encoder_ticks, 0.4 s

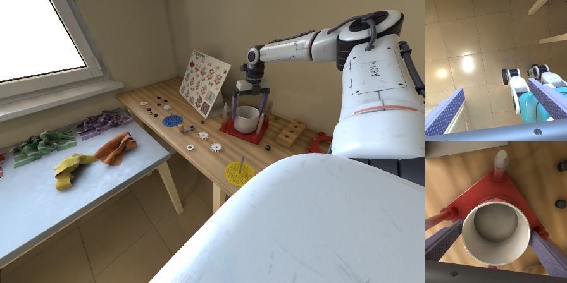R joints -37 115 13 69 119 -74 18, 427 -608 81, 0 -1 -100, -53 -85 1, 128. L joints 3 126 39 123 -37 99 -131, 257 270 308, 0 0 -100, 0 -100 0, 128. Torso joints 390. Base. Head -46 43. Camera 128 -60 464, 51 -52 -68, -72 -70 0
1627,3362,2197,2835,3401,1205,2258,128,2080,3477,2496,3444,1625,3171,562,128,390,0,0,2048,1528,2537

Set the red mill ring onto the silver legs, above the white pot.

1747,3404,2166,2796,3426,1086,2326,118,2080,3476,2496,3446,1625,3170,563,128,390,0,0,2048,1529,2537
